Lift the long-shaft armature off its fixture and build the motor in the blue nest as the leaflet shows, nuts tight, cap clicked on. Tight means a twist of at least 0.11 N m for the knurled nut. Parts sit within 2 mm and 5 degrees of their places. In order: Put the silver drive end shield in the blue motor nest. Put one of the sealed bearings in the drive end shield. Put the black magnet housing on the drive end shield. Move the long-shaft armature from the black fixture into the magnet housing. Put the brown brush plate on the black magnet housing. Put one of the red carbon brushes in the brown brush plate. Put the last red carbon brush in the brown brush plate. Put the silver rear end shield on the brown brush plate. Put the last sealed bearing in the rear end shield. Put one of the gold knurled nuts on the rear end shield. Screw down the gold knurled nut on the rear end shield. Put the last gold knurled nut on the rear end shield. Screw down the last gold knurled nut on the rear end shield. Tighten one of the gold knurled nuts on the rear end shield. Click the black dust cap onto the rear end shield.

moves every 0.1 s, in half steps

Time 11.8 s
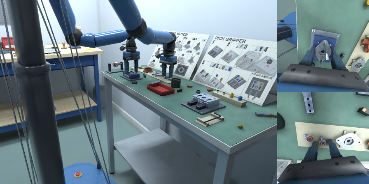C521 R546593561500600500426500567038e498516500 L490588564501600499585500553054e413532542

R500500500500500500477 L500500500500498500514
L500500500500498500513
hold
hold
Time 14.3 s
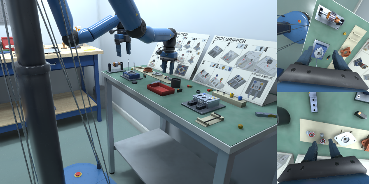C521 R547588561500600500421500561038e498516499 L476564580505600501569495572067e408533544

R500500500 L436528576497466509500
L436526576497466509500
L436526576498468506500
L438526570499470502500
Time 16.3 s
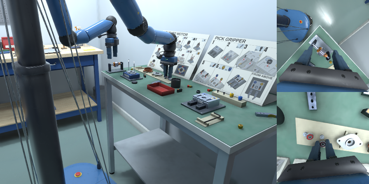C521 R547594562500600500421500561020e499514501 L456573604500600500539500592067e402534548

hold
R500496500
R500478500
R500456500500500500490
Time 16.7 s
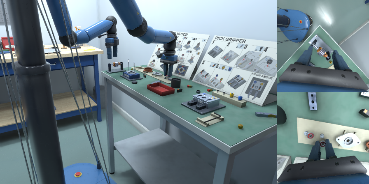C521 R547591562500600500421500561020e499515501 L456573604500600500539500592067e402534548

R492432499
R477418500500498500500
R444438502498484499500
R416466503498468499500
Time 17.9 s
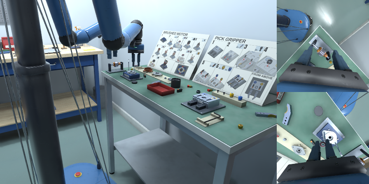C521 R495578564500600500400500502020e473529488 L456573604500600500539500592067e402534548

R446526503500482500500
R477532500
R496522501
hold
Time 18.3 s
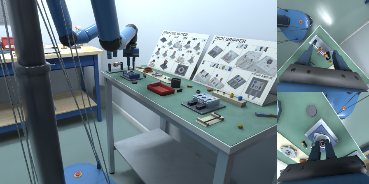C521 R490583564500600500400500497020e470530487 L456573604500600500539500592067e402534548

hold
hold
R500504500
R503508499
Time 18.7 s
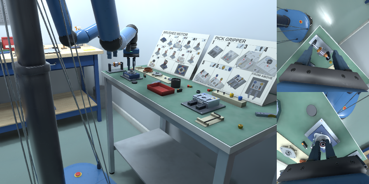C521 R490584564500600500400500497020e470530487 L456573604500600500539500592067e402534548

R503508499
R500508500
R500506500
R500506500
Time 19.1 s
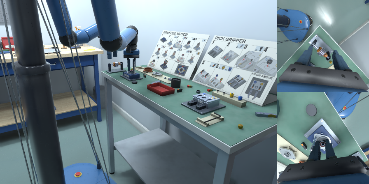C521 R491585564500600500400500497020e470530487 L456573604500600500539500592067e402534548

hold
hold
hold
hold
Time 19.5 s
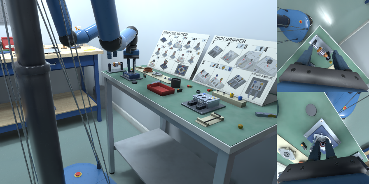C521 R490586564500600500400500497020e470530487 L456573604500600500539500592067e402534548

R500500500500500500515
R500500500500500500508
hold
hold
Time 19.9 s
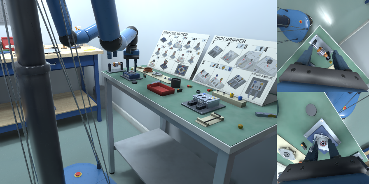C521 R490586564500600500400500497028e470530487 L456573604500600500539500592067e402534548

R500488500
R500468500
R500440500
R500416500
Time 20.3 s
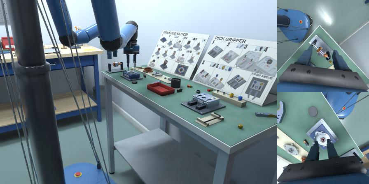C521 R491576564500600500400500497028e470530487 L456573604500600500539500592067e402534548

R500410500502500501500
R501416498504500499500
R511442491505502497540
R532480479503506499540
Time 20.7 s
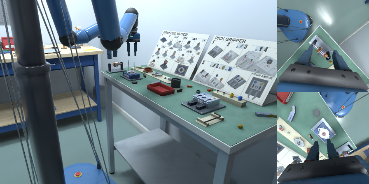C521 R492561563501600504400501498028e471529488 L456573604500600500539500592067e402534548

R554508466497512501540
R569522454495516503540
R579528449495518503500
R581530447496520501500
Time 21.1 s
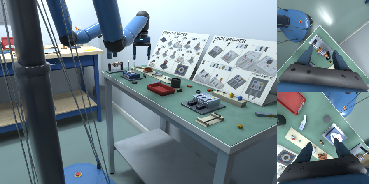C521 R508566552499600500401499511072e475530484 L456573604500600500539500592067e402534548

R579530447498520499500
R579528449500520500500
R581528447501520498500
R581528447499520497500
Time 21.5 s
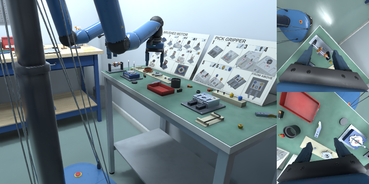C521 R526573540500600500403499526072e479531479 L456573604500600500539500592067e402534548

R581528447498518499500
R581528447500518500500
R579528449501520498500
R578528450501520498500
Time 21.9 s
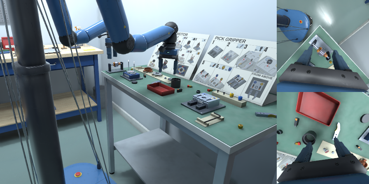C521 R544579529499600500408499540072e484530476 L456573604500600500539500592067e402534548

R568522455499516497500
R550516466499512497500
R527510482
R511502493500502500500
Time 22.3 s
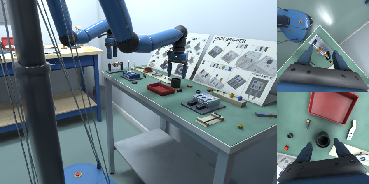C521 R553582523500600500412500547072e489529475 L457573604500600500539500592067e402534548

hold
hold
hold
hold
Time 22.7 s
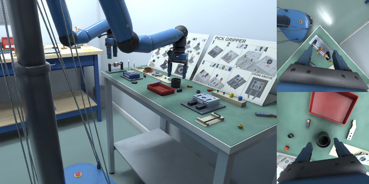C521 R554582523500600500412500547072e490529475 L456573604500600500539500592067e402534548

R497514501
R497528501
R497534501
R499532502
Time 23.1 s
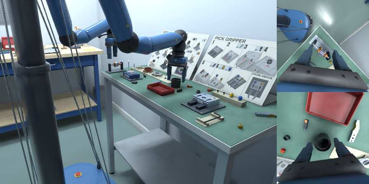C521 R553588523499600500412500547072e489529475 L456573604500600500539500592067e402534548

R500530500
R500526500501500498472
R500516500
R498504499500500500500
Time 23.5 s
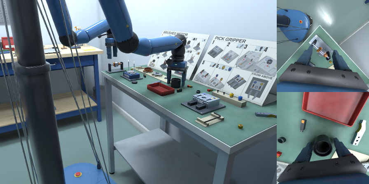C521 R553593523500600500412500547072e489529475 L456573604500600500539500592067e402534548

hold
hold
hold
R500496500 L500498500500498500490
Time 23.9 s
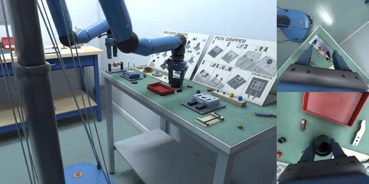C521 R553593523500600500412500547052e489529475 L456573604500600500539500592067e402534548

R497476501 L503492499500490500500
R492454506500498500500 L505488497500480500500
R468442521500490500500 L508494494500460500500
R444438536500482500500 L509504492500442500500
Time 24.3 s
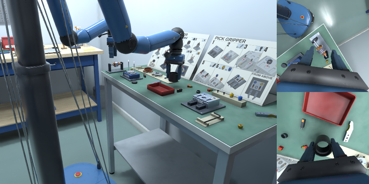C521 R550585525500600500410500544052e487530475 L458571603500600500522500598057e403534549

R427444547500476500500 L509510492500434500500
R419454553500474500500 L511514493500434500500
R419458553499474502500 L513514494500434500500
R419460553499474502500 L513512494500438500500
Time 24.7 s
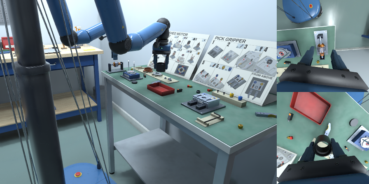C521 R533574536500600500403501526052e481531477 L460574601500600500471500596057e404534548

R419460553499474502500 L511510493501452498500
R417460552502474501500 L508506496501468498500
R417458552505474497500 L501502496500484500500
R417458552508474496500 L499500497
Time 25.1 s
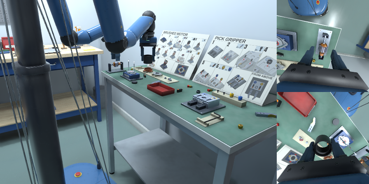C521 R513564549502600502400502504052e477531481 L462576600500600500447500585057e404534548

R417460552512474496500
R419460551512474496500
R424462548511476498500
R433468543509478499500
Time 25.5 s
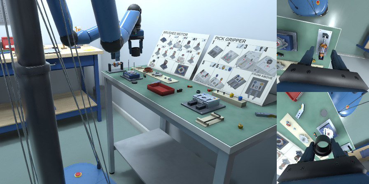C521 R495556560504599511401505485052e472531484 L462576600500600500447500585057e404534548

R454496531500486500500
R477526518490492503500
R491550508484496505500
R499564504484500505500
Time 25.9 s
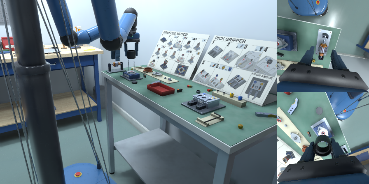C521 R490563564501600503402502479052e471529488 L462576600500600500447500585057e404534548

R501570503490500503500
R500568500497500501500
R499556497
R499542497
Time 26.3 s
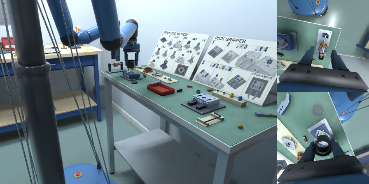C521 R490577564500600500402500479052e471529488 L462576600500600500447500585057e404534548

R501522498
hold
R500498500
hold
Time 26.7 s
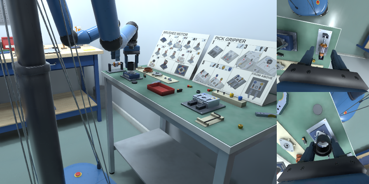C521 R490579564500600500402500479052e470530487 L462576600500600500447500585057e404534548

R500500500
R500506500502500501500
R498512499504500499500
R498510499
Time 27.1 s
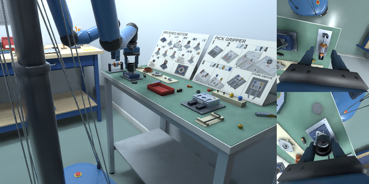C521 R490582564500600502402500479052e470530486 L462576600500600500447500585057e404534548

R500506500
R500504500
R500504500
R498504499
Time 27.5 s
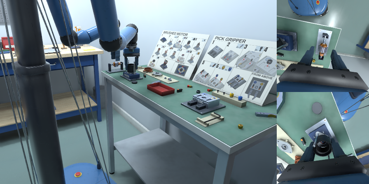C521 R490583564500600502402500479052e470530486 L462576600500600500447500585057e404534548

R500506500
R500504500
hold
hold
L502510501
